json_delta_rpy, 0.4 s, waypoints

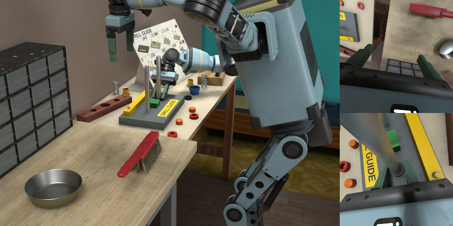R 492 -78 53, 1 72 -69, 100 -1 0, 35. L 408 438 404, 0 0 -100, 0 100 0, 110. Base. Camera -208 1658 786, 32 -86 -40, -94 -35 0

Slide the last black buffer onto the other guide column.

{"right": {"position": {"x": 0.4, "y": -4.5, "z": 3.0}, "rotation": {"roll": -0.1, "pitch": 0.0, "yaw": 0.0}, "grip": 0.43}, "left": {"position": {"x": 0.2, "y": 0.0, "z": 0.1}}}
